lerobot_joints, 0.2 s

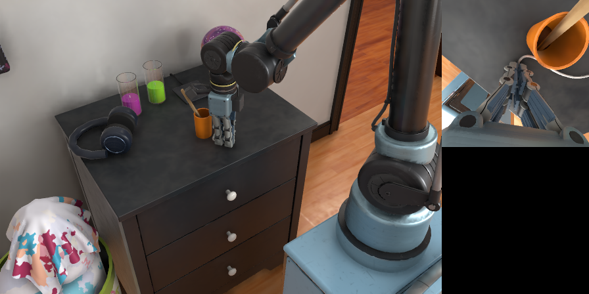R joints -21 8 143 0 89 -15, 664 155 21, 0 0 -100, 59 -81 0, 3. Camera -69 636 740, 64 -41 -65, -55 -83 -2
{"j1.pos": -20.9, "j2.pos": 7.8, "j3.pos": 142.8, "j4.pos": -0.3, "j5.pos": 89.3, "j6.pos": -15.4, "grip.pos": 2}

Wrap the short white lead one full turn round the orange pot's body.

{"j1.pos": -20.6, "j2.pos": 7.6, "j3.pos": 142.9, "j4.pos": -0.3, "j5.pos": 89.3, "j6.pos": -9.2, "grip.pos": 0}
